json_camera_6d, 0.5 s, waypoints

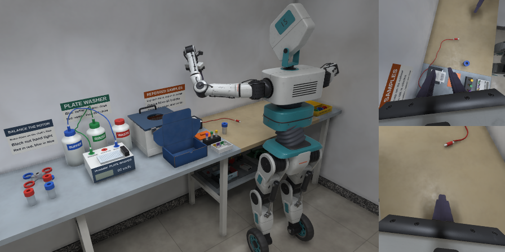R 661 -118 2144, -40 86 32, -15 -40 91, 0. L 73 -298 1880, 27 72 64, 78 22 -58, 40. Base. Camera 857, -4 -91 -41
{"right": {"position": [0.661, -0.118, 2.144], "rotation": [-0.904, -0.317, -0.285, -0.145, -0.400, 0.905], "gripper": 0.000}, "left": {"position": [0.073, -0.298, 1.880], "rotation": [0.558, -0.659, 0.503, 0.784, 0.222, -0.579], "gripper": 0.040}, "base": [0.000, 0.000, 0.000]}

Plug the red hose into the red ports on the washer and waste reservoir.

{"right": {"position": [0.694, -0.116, 2.134], "rotation": [-0.889, -0.251, -0.382, -0.272, -0.381, 0.884], "gripper": 0.000}, "left": {"position": [0.083, -0.298, 1.888], "rotation": [0.582, -0.646, 0.494, 0.767, 0.235, -0.597], "gripper": 0.040}, "base": [0.000, 0.000, 0.001]}
